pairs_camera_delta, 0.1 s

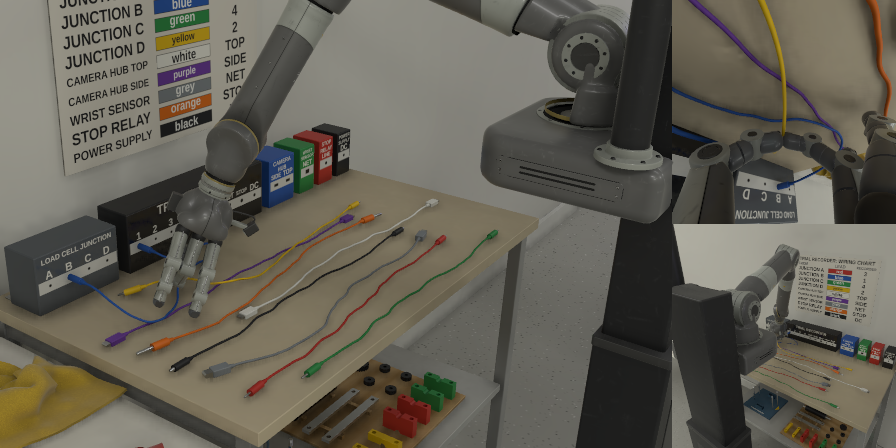R -288 100 1588, -43 88 21, 23 33 -92, 0, tips 0 -13 158, 30 107 170, 0 7 161, -30 96 176. Base. Camera 761, 3 -92 -40

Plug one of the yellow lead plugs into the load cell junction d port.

position x=+20 y=-4 z=+5 rotation rx=+0.0 ry=-0.1 rz=+0.0 grip=+1 thumb thumb_x=+0 thumb_y=+5 thumb_z=-3 index index_x=+0 index_y=-8 index_z=+5 middle middle_x=+0 middle_y=-9 middle_z=-5 ring ring_x=+0 ring_y=-1 ring_z=+0 | base forward=+0 left=+0 turn_left=+0.0
